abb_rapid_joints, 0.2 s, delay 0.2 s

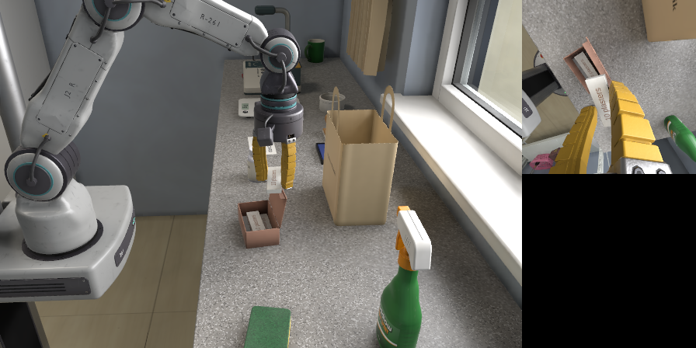R joints -1 26 91 63 -85, 491 7 154, 1 0 -100, 100 -8 1, 38. Torso joints 502. Camera 430 -754 589, 3 87 -49, 100 -4 -1
MoveAbsJ [-0.8,26.0,91.1,62.6,-84.8], vmax, fine, tool0;
g_MoveTo 37.7;
Set_torso [502.1];

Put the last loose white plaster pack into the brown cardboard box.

MoveAbsJ [-5.4,22.2,107.7,49.8,-93.2], vmax, fine, tool0;
g_MoveTo 31.2;
